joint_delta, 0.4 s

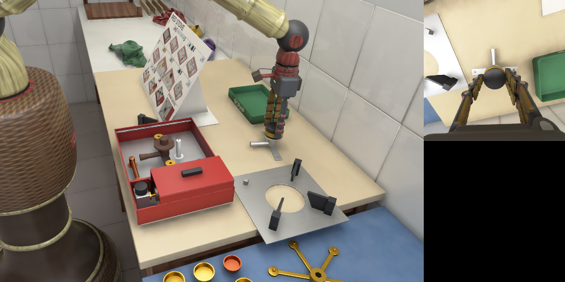R joints 7 56 14 49 0 61 -6, 824 -102 75, 0 0 -100, 1 100 0, 55. Torso joints 250. Base. Camera 473 -925 632, 15 80 -58, 99 -15 5

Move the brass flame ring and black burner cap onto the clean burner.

R500504502499500496500494 B500500500
